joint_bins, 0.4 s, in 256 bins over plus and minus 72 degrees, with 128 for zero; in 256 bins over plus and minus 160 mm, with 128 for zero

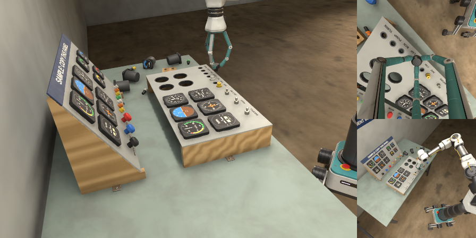R joints 48 95 -77 106 84 -61 -53, 346 -623 939, 0 0 -100, 41 91 0, 25, tips 0 -18 198, 16 10 199, -17 10 199. Torso joints 511. Base. Camera 1369 -91 1392, -68 -51 -53, -55 83 -8

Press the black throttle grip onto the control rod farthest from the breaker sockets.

132 113 134 129 121 116 143 15 128 128 128 128 128 128 128 128 128 128 128 128 128
